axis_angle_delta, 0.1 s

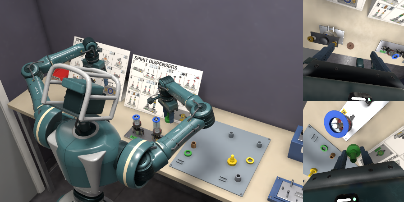R 493 -77 1006, 0 -1 -100, 48 88 -1, 41. L 467 333 1121, 0 0 -100, 0 -100 0, 110. Base. Camera -631 -781 2175, 64 45 -62, 53 -85 -7

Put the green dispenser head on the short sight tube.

right position: -1.1 4.3 1.1; rotation: 0.00 0.00 1.00 9.0; gripper: 3.5
left position: 0.0 0.0 0.0
